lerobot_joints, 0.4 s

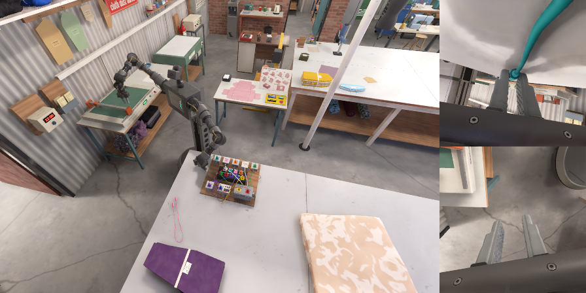R joints -25 132 11 109 -58 29 -94, 437 -501 1173, 1 1 -100, -71 71 0, 27. L joints 34 75 -67 88 -69 42 166, 279 428 897, -24 -77 -59, 96 -30 0, 12. Torso joints 835. Base. Camera 925 1418 2391, -46 -47 -75, -71 70 -1
{"right_j1.pos": -24.6, "right_j2.pos": 131.9, "right_j3.pos": 11.0, "right_j4.pos": 108.9, "right_j5.pos": -57.5, "right_j6.pos": 28.9, "right_j7.pos": -93.8, "right_grip.pos": 24, "left_j1.pos": 34.3, "left_j2.pos": 74.9, "left_j3.pos": -67.4, "left_j4.pos": 87.7, "left_j5.pos": -68.9, "left_j6.pos": 41.6, "left_j7.pos": 166.1, "left_grip.pos": 11, "t1.pos": 834.9, "forward.pos": 0.0, "left.pos": 0.0, "turn_left.pos": 0.0}

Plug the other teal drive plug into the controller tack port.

{"right_j1.pos": -24.5, "right_j2.pos": 131.8, "right_j3.pos": 10.9, "right_j4.pos": 108.9, "right_j5.pos": -57.5, "right_j6.pos": 28.9, "right_j7.pos": -93.9, "right_grip.pos": 24, "left_j1.pos": 37.8, "left_j2.pos": 81.4, "left_j3.pos": -63.1, "left_j4.pos": 97.5, "left_j5.pos": -71.2, "left_j6.pos": 39.9, "left_j7.pos": 170.2, "left_grip.pos": 0, "t1.pos": 835.0, "forward.pos": 0.0, "left.pos": 0.0, "turn_left.pos": 0.0}
